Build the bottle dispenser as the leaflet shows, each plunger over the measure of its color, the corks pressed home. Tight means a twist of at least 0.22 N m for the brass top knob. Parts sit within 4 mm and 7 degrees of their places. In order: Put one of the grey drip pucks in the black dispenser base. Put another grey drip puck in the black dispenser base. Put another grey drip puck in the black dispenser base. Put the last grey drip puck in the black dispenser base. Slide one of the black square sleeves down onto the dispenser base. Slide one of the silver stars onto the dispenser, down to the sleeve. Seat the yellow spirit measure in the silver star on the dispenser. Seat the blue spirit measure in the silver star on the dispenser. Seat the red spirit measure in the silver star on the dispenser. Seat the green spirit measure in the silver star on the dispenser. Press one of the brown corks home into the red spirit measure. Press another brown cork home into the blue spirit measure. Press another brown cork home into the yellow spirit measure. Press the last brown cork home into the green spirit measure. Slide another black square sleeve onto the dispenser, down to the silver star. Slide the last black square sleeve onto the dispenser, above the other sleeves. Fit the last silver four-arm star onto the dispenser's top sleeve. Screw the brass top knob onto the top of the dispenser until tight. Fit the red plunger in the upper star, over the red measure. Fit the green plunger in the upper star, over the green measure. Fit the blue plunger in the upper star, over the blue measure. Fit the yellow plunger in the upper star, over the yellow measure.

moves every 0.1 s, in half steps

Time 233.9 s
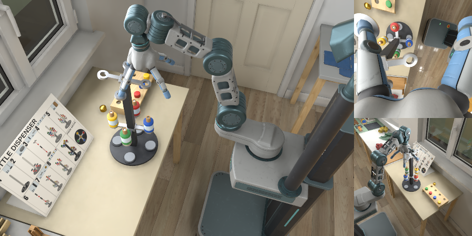C552 R472714460507600500565496424161t500384645i620500640m500621640r385500646e533678452

Rt500482480r482500477
Rt500485482r481500476
Rt500487484r481500476
Rr481500476
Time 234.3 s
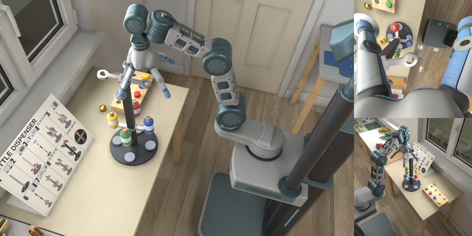C552 R472714460507600500565496424161t500385646i620500640m500621640r385500646e533678452

R499502494500504500500t500487484r483500477
R498504490499508502500r483500477
R497506487499510502500t500482483r487500481
R500504490500508503500t500478481r489500482
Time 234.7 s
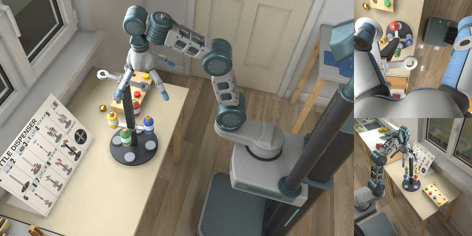C552 R472714458507600500562495421161t500391646i620500640m500621640r378500640e533678452

R501502493t500475479r489500483
Rt500476478r487500481
Rr482500477
Rt500481479r481500476
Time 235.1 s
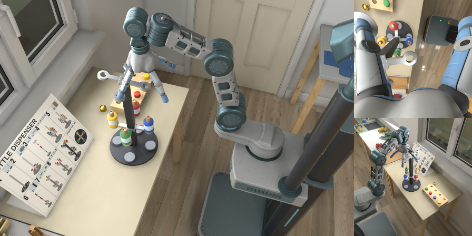C552 R472715457507600500560496420161t500383644i620500640m500621640r387500647e534678451

Rt500483481r480500476
R500500500t500485483r480500476
R500506500t500487484r481500476
R500510500r482500476
R502510501t500487484r482500477
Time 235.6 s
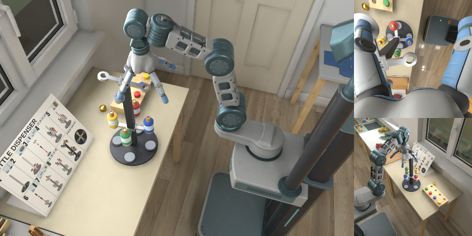C552 R472717457507600500560496420161t500384643i620500640m500621640r385500646e534678451

R500510500r482500477
R501512498t500482483r486500480
R500512497t500480482r488500481
R499512494t500478481r488500482
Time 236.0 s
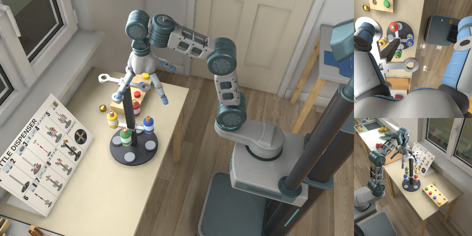C552 R472718458505600500558497419161t500390646i620500640m500621640r379500641e536677451

R498500499500500500500t500476479r488500482
Rt500476477r486500480
Rt500478476r483500478
Rr482500477
